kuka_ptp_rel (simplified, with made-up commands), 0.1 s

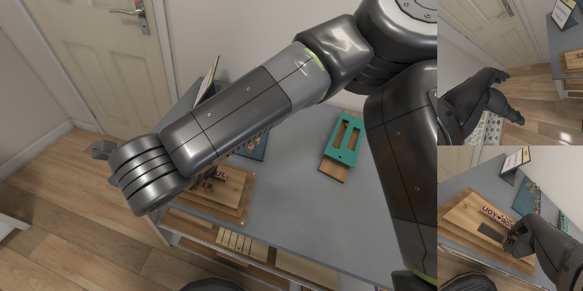R joints 132 8 -106 121 86 -95 141, 410 -14 41, 0 0 -100, 85 -52 0, 7, tips 15 32 124, 16 62 125, 6 45 63, -10 43 56, -22 42 51. L joints 25 114 33 118 111 -84 38, 385 334 276, 0 0 -100, -100 0 0, 96, tips 15 12 123, 21 -106 124, 4 -106 125, -13 -107 122, -28 -104 102. Torso joints 135. Base. Head -12 35. Camera 199 -16 404, 64 -17 -75, -20 -98 5

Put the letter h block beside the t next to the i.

R: PTP_REL {A1 -0.12, A2 -0.08, A3 -0.09, A4 0.06, A5 -0.12, A6 0.03, A7 0.17}
R: GRIP(5.2)
R: SET_thumb({thumb_x 0.0, thumb_y -5.1, thumb_z 1.0})
R: SET_index({index_x 0.2, index_y 5.1, index_z 1.1})
